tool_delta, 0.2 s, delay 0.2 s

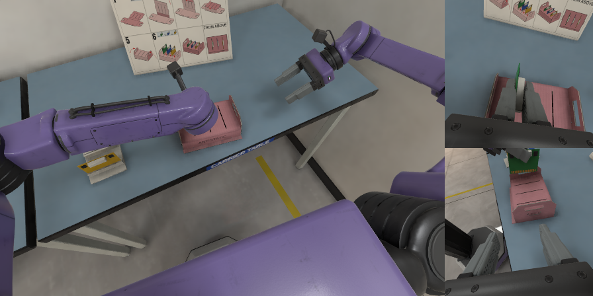R 183 456 458, -78 57 -24, -29 0 96, 64. L -100 467 422, -22 66 72, 96 -1 29, 16. Base. Head -20 60. Camera 614, 0 87 50, 100 0 0

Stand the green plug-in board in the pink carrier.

R500500500 L478503525499500500484 B500500500
